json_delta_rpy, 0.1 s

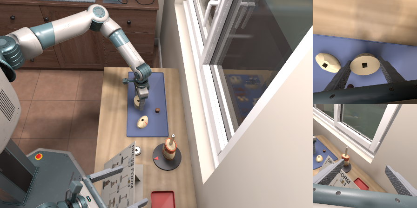R 629 -190 400, 71 55 -43, 67 -72 17, 128. L 587 392 34, -5 -2 -100, -39 92 0, 79. Base. Camera 666 -423 1189, 2 58 -81, 99 9 8

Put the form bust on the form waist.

{"left": {"position": {"x": 2.5, "y": -5.2, "z": 12.8}, "rotation": {"roll": 0.0, "pitch": -0.1, "yaw": 3.4}, "grip": 0.54}}
